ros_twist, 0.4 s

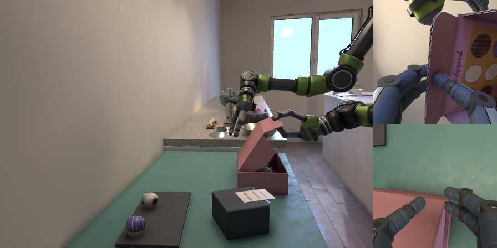R 657 -95 158, 30 28 -91, 21 -95 -22, 25, tips 0 -21 145, 12 21 147, -12 21 146. L 511 -17 215, 97 4 22, 22 1 -98, 0, tips 0 6 143, 12 -8 147, -12 -8 147. Base. Camera 608 979 394, 22 -96 -18, -98 -21 -4

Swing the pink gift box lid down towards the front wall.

right_twist: {linear: {x: -0.020, y: 0.171, z: -0.075}, angular: {x: -0.08, y: 0.19, z: -0.08}}
right_gripper: {position: 0.025}
right_thumb: {thumb_x: 0.000, thumb_y: 0.000, thumb_z: 0.000}
right_index: {index_x: 0.000, index_y: 0.000, index_z: 0.000}
right_middle: {middle_x: 0.000, middle_y: 0.000, middle_z: 0.000}
left_twist: {linear: {x: -0.002, y: 0.002, z: -0.026}, angular: {x: 0.02, y: -0.48, z: 0.00}}
left_gripper: {position: 0.000}
left_thumb: {thumb_x: 0.000, thumb_y: 0.002, thumb_z: 0.002}
left_index: {index_x: 0.000, index_y: 0.000, index_z: 0.000}
left_middle: {middle_x: 0.000, middle_y: 0.000, middle_z: 0.000}
cmd_vel: {linear: {x: 0.000, y: 0.000}, angular: {z: 0.000}}
